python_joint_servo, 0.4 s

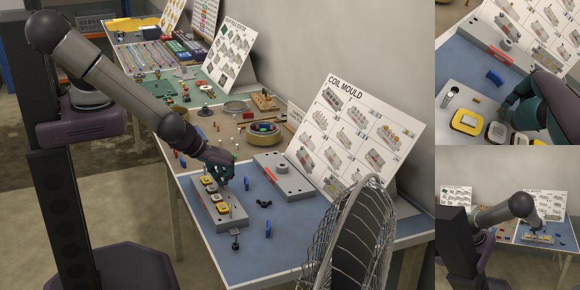R joints 103 58 49 111 -3 8 -69, 362 -352 52, 9 0 -100, 99 -10 8, 0, tips 15 42 124, 16 55 126, 6 45 66, -10 42 59, -21 41 53. Torso joints 695. Base. Camera 46 -1335 706, 26 85 -46, 95 -32 -4
arm.servo_j([1.805, 1.011, 0.858, 1.930, -0.044, 0.140, -1.205])
arm.gripper.move(0.000)
arm.move_thumb(0.015, 0.042, 0.124)
arm.move_index(0.016, 0.055, 0.126)
arm.move_middle(0.006, 0.045, 0.066)
arm.move_ring(-0.010, 0.042, 0.059)
arm.move_little(-0.021, 0.041, 0.053)
torso.move(0.695)
base.move(0.000, 0.000, 0.000)

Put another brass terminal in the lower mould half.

arm.servo_j([1.801, 1.092, 0.853, 1.773, 0.002, 0.397, -1.159])
arm.move_thumb(0.016, 0.048, 0.122)
arm.move_index(0.017, 0.049, 0.125)
arm.move_little(-0.021, 0.040, 0.053)
